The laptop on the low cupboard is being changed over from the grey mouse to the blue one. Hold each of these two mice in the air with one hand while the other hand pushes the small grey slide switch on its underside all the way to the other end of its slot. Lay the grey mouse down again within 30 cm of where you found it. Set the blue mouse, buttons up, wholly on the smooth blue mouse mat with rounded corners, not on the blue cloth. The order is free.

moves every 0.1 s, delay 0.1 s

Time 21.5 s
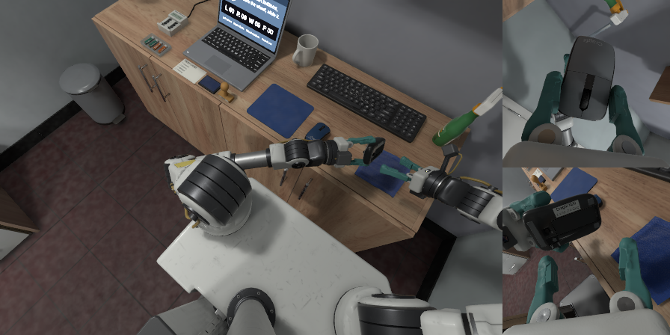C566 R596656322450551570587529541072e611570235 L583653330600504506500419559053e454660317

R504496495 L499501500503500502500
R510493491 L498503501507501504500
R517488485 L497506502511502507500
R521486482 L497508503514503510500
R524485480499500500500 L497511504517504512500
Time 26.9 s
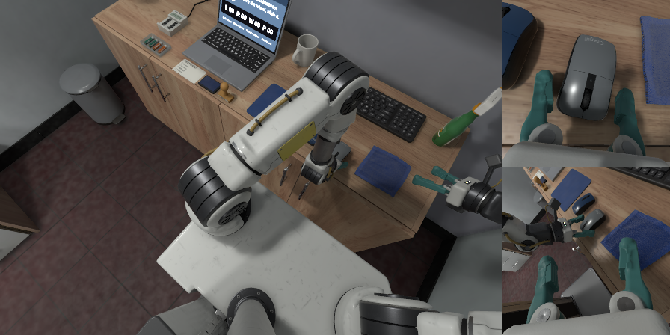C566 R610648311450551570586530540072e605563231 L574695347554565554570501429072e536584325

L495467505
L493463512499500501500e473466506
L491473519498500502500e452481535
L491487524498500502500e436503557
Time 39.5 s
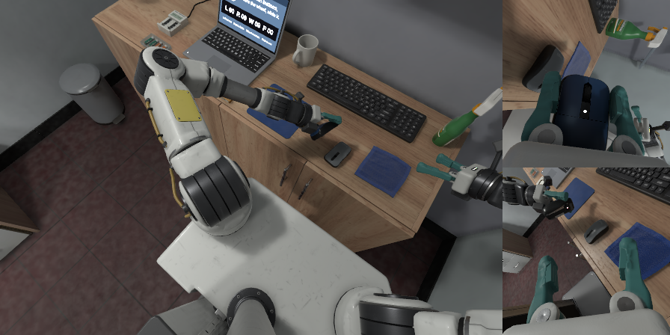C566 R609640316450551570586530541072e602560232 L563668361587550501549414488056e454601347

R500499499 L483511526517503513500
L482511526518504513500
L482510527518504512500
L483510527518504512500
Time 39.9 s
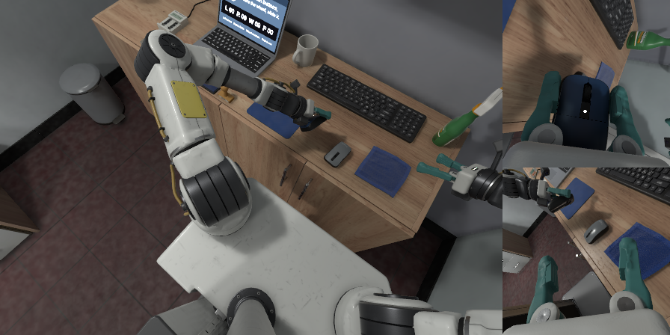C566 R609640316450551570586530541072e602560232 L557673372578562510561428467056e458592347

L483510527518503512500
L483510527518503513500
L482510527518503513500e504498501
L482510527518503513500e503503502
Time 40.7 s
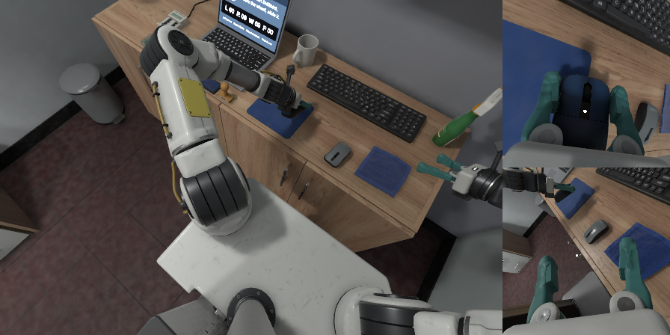C566 R609640316450551570586530541072e602559232 L544681393558574536573474437056e462590348

L485514524516503511500e494523503
L486520521514502510500
L491524513509502506500e493536502
L495526505
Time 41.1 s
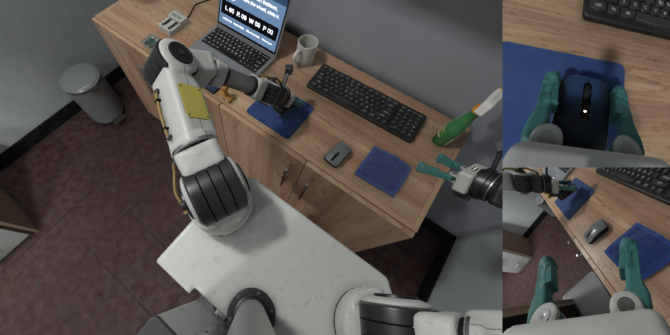C566 R609640316450551570586530541072e602560232 L539687402549573548572497431056e460598349

L499522500
L500516498
L500508498
hold
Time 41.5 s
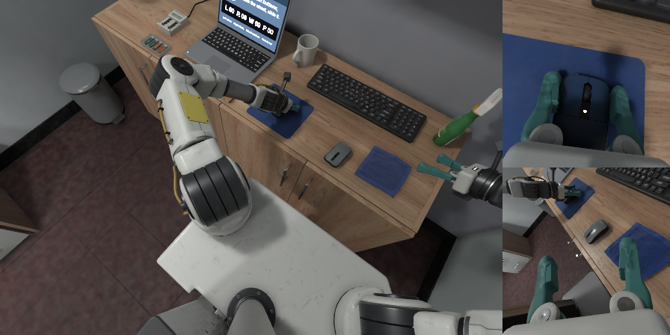C566 R609640316450551570586530541072e602559232 L538695403549572550572500430057e459608349

L500502498500500500500
hold
L500501499
hold
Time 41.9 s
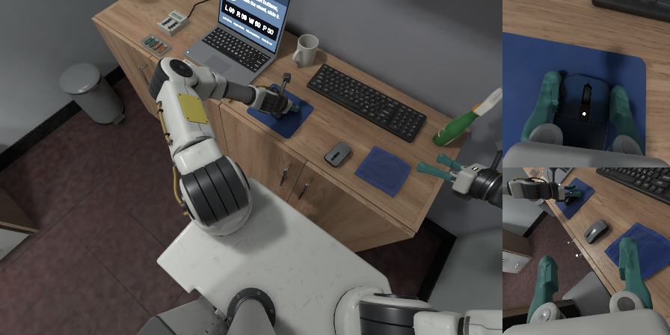C566 R609640316450551570586530541072e602560232 L538695403549571550572500430056e458610349

L500501499499500500516
hold
hold
hold
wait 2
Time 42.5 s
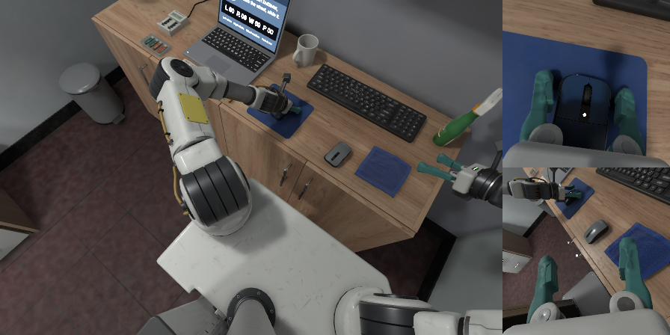C566 R609640316450551570586530540072e602559232 L538696403549572550572499430072e458609349

L500494498e498498499
L499486498
L497474497
L495463496
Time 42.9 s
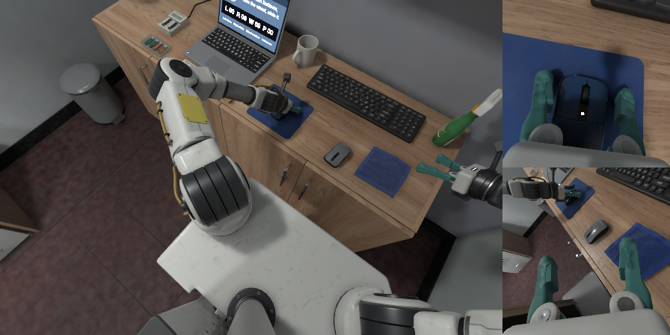C566 R609640316450550570586530541072e603560232 L538695402549572550572499430072e458609349

L492454491
L488450486
L485451484
L485454484
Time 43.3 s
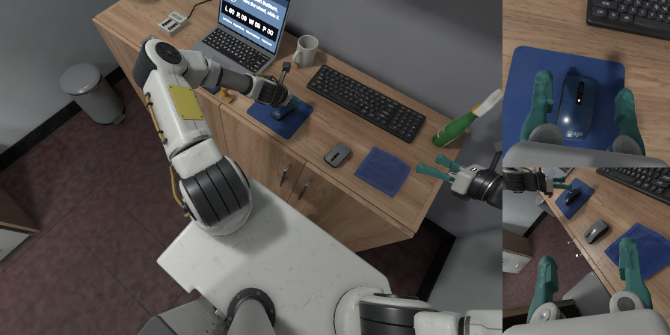C566 R609641316450550570586530541072e603560232 L535679400549572550572499431072e455594346

L487463486500500500500
L490472489
L494483493
L498491497
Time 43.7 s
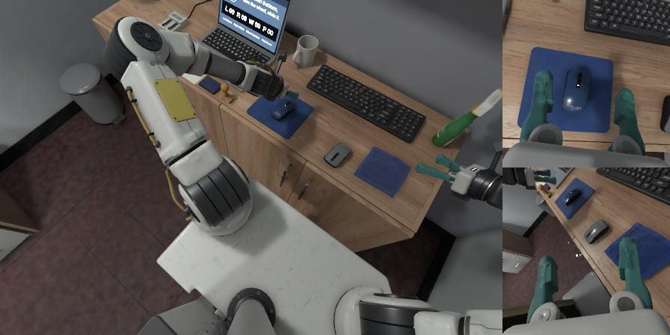C566 R609641316450550570586530541072e603560232 L530665395548572550572500431072e452579338

hold
hold
hold
hold
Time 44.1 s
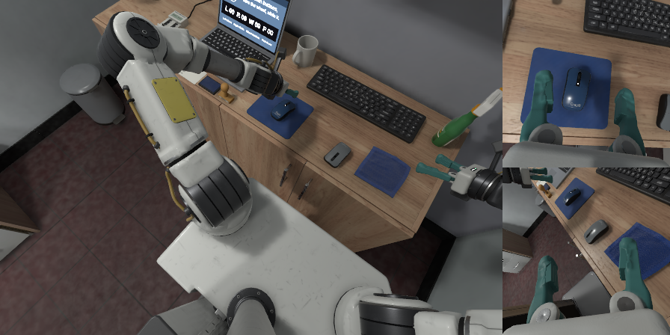C566 R609641316450551570586530541072e603560232 L530663394549572550572500431072e452576337

hold
hold
hold
hold
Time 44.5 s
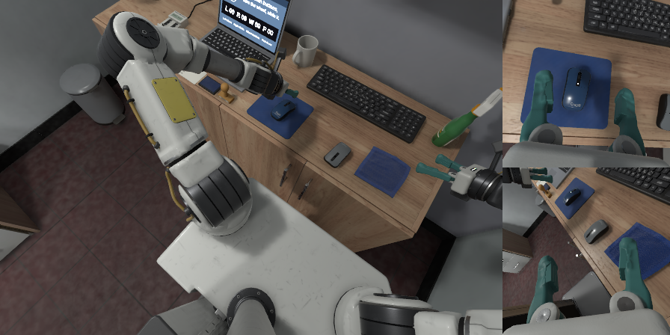C566 R609641316450551570586530541072e603560232 L530663394549572550572500431072e452576337

hold
hold
hold
hold
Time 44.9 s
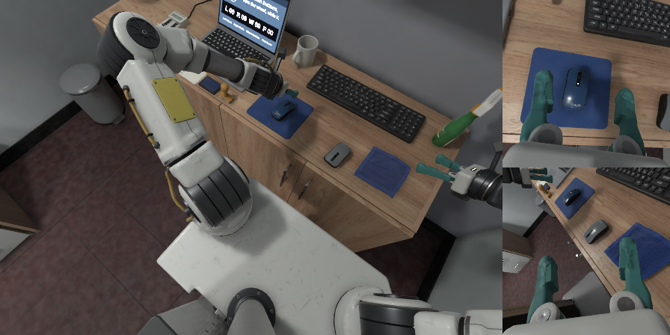C566 R609641316450551570586530541072e603560232 L530663394549572550572500431072e452576337

done
